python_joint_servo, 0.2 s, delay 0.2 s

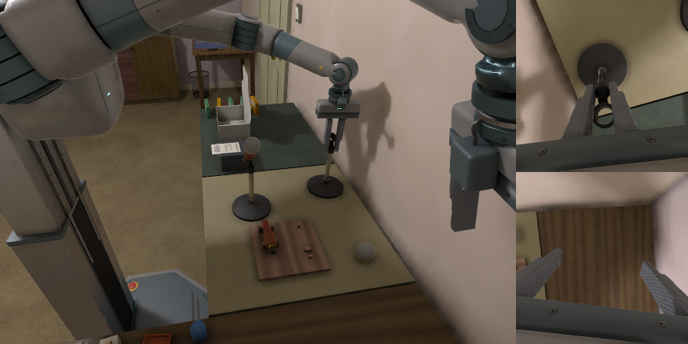R joints 110 -7 100 97 -92 -75 103, 601 -575 1231, 27 -10 -96, -24 -97 3, 128. L joints 78 16 -94 59 -97 77 -56, 742 112 956, 0 0 -100, -98 19 0, 23. Torso joints 871. Base. Camera 320 -722 1494, 16 80 -58, 98 -20 0
right.servo_j([1.912, -0.126, 1.740, 1.701, -1.611, -1.304, 1.801])
right.gripper.move(0.128)
left.servo_j([1.353, 0.271, -1.637, 1.037, -1.693, 1.351, -0.974])
left.gripper.move(0.023)
torso.move(0.871)
base.move(0.000, 0.000, 0.000)

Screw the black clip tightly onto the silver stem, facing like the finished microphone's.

left.servo_j([1.364, 0.269, -1.663, 1.035, -1.669, 1.341, -1.939])
left.gripper.move(0.000)
